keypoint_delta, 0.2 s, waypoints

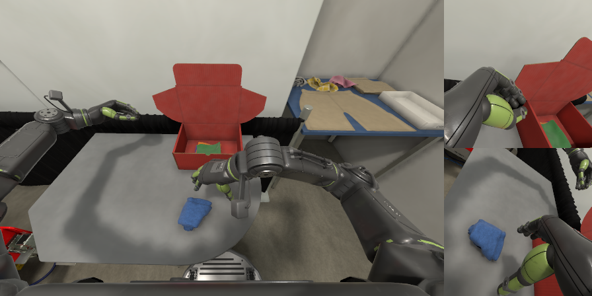R -25 417 199, -1 100 1, -94 -1 33, 96, tips 15 -10 124, 21 101 126, 4 104 126, -13 104 122, -28 103 103. L -340 346 480, 91 41 3, -1 10 -99, 4, tips 15 -38 124, 21 -57 125, 4 -58 125, -12 -58 121, -28 -60 109. Base. Head 0 48. Camera 1361, 0 74 67, 100 0 0

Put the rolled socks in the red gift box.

R485507496503499505500500494t500498499i500504499m500501500r500502500l500501499 L492511501509480514503482523t500500500i500500500m500500500r500500500l500501500 B500500500
